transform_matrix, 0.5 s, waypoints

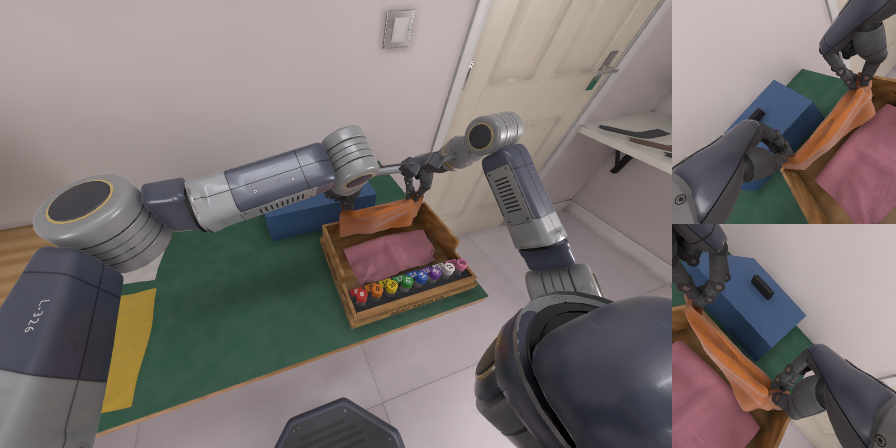R 518 -370 149, 0 0 -100, 97 25 0, 0, tips 16 34 125, 26 47 125, 7 48 126, -10 43 56, -22 42 51. L 494 -180 165, 0 0 -100, -97 25 0, 0, tips 14 -60 120, 24 -64 125, 5 -71 124, -10 -43 56, -22 -42 51. Base. Camera 110 -27 554, 66 -21 -72, -31 -95 0
right matrix: -0.250 0.968 0.001 0.518 0.968 0.250 0.000 -0.370 -0.001 0.001 -1.000 0.149; gripper: 0.000; thumb: 0.016 0.034 0.125; index: 0.026 0.047 0.125; middle: 0.007 0.048 0.126; ring: -0.010 0.043 0.056; little: -0.022 0.042 0.051
left matrix: -0.247 -0.969 -0.001 0.494 -0.969 0.247 -0.004 -0.180 0.004 0.000 -1.000 0.165; gripper: 0.000; thumb: 0.014 -0.060 0.120; index: 0.024 -0.064 0.125; middle: 0.005 -0.071 0.124; ring: -0.010 -0.043 0.056; little: -0.022 -0.042 0.051
base: 0.000 0.000 0.000

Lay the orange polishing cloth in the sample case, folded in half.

right matrix: -0.242 0.970 -0.001 0.505 0.970 0.242 0.001 -0.370 0.001 -0.001 -1.000 0.096; thumb: 0.018 0.064 0.112; index: 0.019 0.036 0.119; middle: 0.004 0.034 0.117; ring: -0.010 0.044 0.055; little: -0.021 0.041 0.051
left matrix: -0.239 -0.971 -0.001 0.470 -0.971 0.239 -0.003 -0.182 0.004 0.001 -1.000 0.111; thumb: 0.018 -0.075 0.111; index: 0.022 -0.050 0.120; middle: 0.006 -0.066 0.122; little: -0.021 -0.042 0.051
